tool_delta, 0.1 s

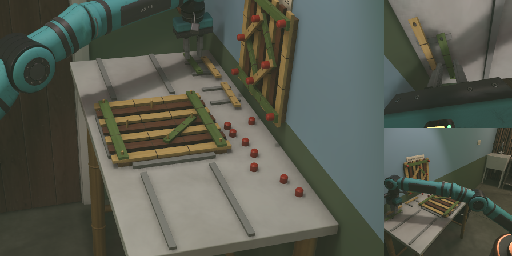R 35 807 1764, 5 99 12, -95 9 -30, 27. Camera 853, 2 52 85, 100 -4 0

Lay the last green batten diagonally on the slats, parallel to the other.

R500500522
